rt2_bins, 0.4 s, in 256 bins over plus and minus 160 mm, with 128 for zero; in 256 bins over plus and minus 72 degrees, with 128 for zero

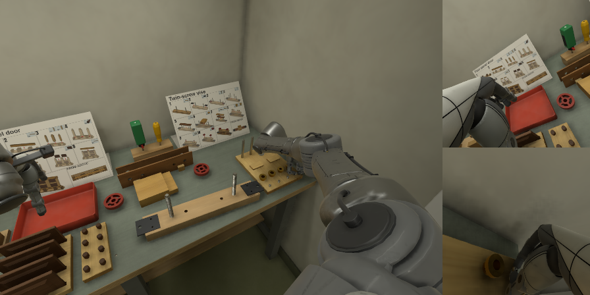R 442 -749 825, -31 16 -94, -62 -78 8, 0, tips 18 39 122, 19 62 123, 7 47 76, -11 44 68. L 670 72 1105, 0 0 -100, -100 0 0, 104, tips 9 10 133, 25 -112 135, 7 -113 135, -11 -113 131. Base. Head -39 38. Camera 123 -56 1521, 61 -49 -62, -63 -78 0

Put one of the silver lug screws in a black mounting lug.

0 128 128 136 128 128 128 255 128 128 128 128 128 128 128 128 128 128 128 128 128 128 128 128 128 128 0 128 128 128 128 128 128 128 128 128 128 128 128 128 128 128 128 128
